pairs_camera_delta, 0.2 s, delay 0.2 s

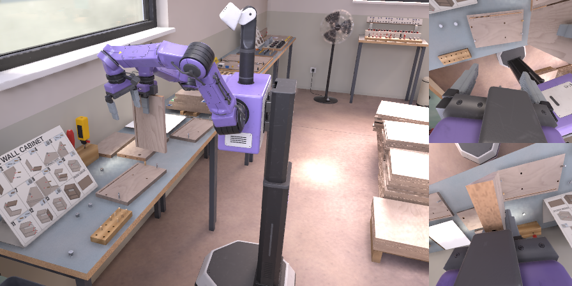R -290 -146 1664, -1 91 42, -44 37 -82, 22. L -332 -124 1429, 13 82 56, 64 -50 58, 94. Base. Camera 1663, 1 -91 -42

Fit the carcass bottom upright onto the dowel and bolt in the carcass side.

R: position x=+1 y=-3 z=+2 rotation rx=+0.0 ry=+0.5 rz=+0.2 grip=-22 | L: position x=+0 y=-1 z=+3 rotation rx=-0.1 ry=+0.0 rz=+0.0 | base forward=+0 left=+0 turn_left=+2.6
